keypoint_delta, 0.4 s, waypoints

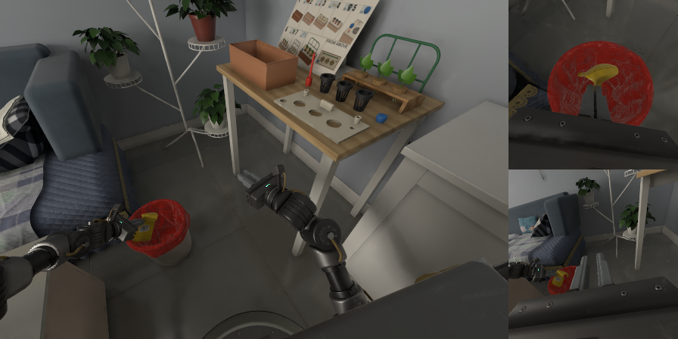R -31 465 428, -66 17 73, 74 0 67, 14. L -482 765 440, 22 72 66, 85 19 -50, 2. Base. Camera 1107, 0 71 70, 100 0 0

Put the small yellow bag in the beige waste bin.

R500500500 L501514500503501498495499502
